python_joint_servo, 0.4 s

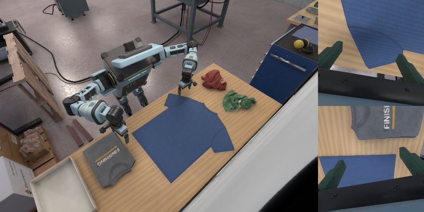R joints 151 53 -108 88 -76 103 -68, 519 -379 323, 2 -11 -99, -98 -18 0, 110. L joints 133 64 -105 124 96 -86 59, 416 291 156, 0 0 -100, 0 -100 0, 110. Torso joints 411. Base. Camera 1030 -462 1207, -48 36 -80, 64 77 -3
right.servo_j([2.637, 0.925, -1.892, 1.540, -1.318, 1.800, -1.183])
right.gripper.move(0.110)
left.servo_j([2.314, 1.112, -1.838, 2.156, 1.672, -1.495, 1.024])
left.gripper.move(0.110)
torso.move(0.411)
base.move(0.000, 0.000, 0.000)

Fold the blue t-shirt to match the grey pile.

right.servo_j([2.602, 0.993, -1.882, 1.755, -1.380, 1.719, -1.248])
right.gripper.move(0.053)
left.servo_j([2.291, 1.128, -1.845, 2.223, 1.643, -1.476, 1.076])
left.gripper.move(0.050)
